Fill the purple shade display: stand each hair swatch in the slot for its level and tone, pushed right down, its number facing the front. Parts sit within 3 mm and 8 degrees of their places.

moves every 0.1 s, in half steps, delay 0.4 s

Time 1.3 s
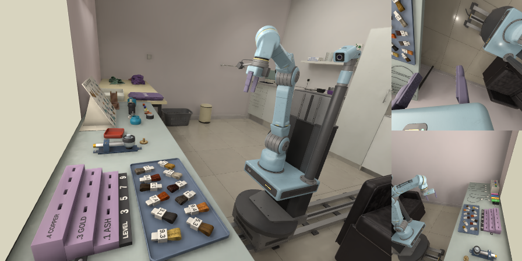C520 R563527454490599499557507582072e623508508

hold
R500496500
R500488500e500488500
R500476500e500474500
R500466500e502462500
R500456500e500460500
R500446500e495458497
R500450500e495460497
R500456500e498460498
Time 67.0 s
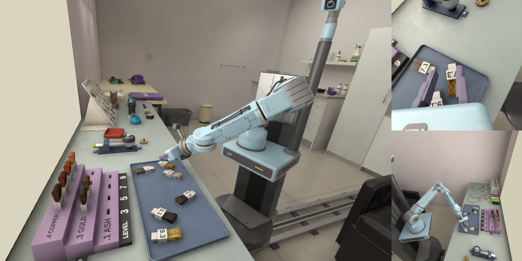C520 R480597433428557540548499588037e582519404

R500524500
R502514500
R500508500
hold
hold
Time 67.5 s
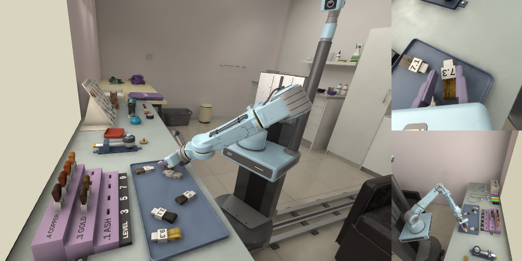C520 R480605433429557541549499587037e581525402

R500500498500500500483
hold
R500500500
hold
hold
hold
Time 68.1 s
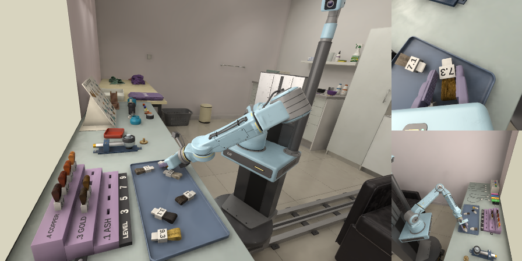C520 R480606433429557541549498587037e580527401

hold
hold
hold
hold
R500492500
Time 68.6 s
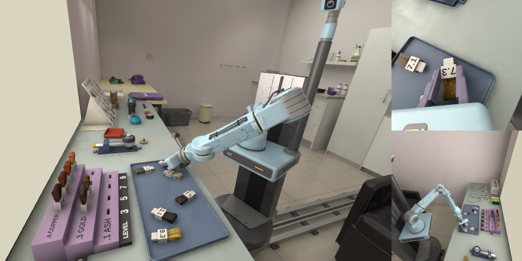C520 R480606433429557541549498587028e580527401

R500482500
R497472497496502501500
R490466490487506503500
R475462472467516509500
R459462452448526513500
R444466435429538515500
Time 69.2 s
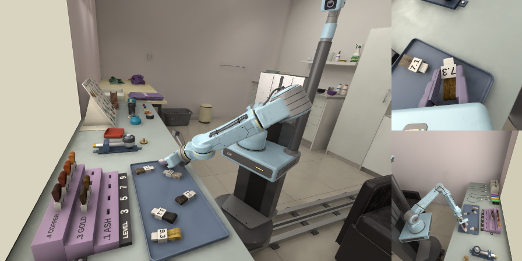C520 R480604433429558540549499587028e581525402

R434472425417546517500
R429480419411552514500
R428486415408556509500
R428488417409558505500
R428488415410560501500
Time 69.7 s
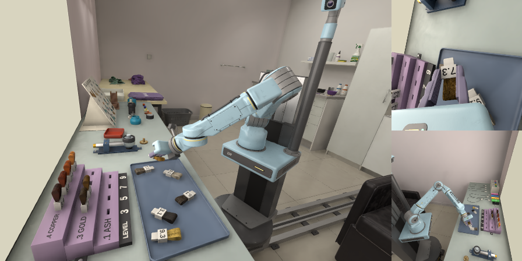C520 R469594421430566529565541564028e573513409

R428490415415562494500e426526519
R430490417416562490500e428540511
R431492420419562487500
R435494423424560482500
R446504435439550481500
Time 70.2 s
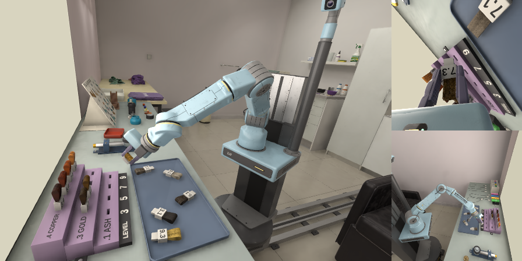C520 R449591398436577506573563473028e553511417

R458512448452540484500
R474514468472526490500
R485512483485514495500
R493508492
R498504498498502500500
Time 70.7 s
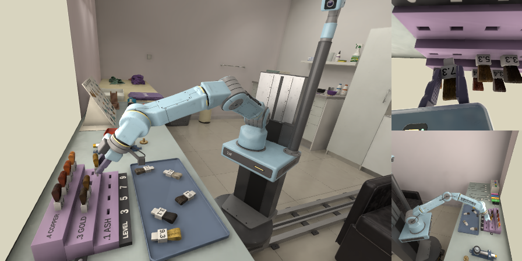C520 R432589378445582485544513411028e534525420

hold
hold
hold
R500502500
R500504500
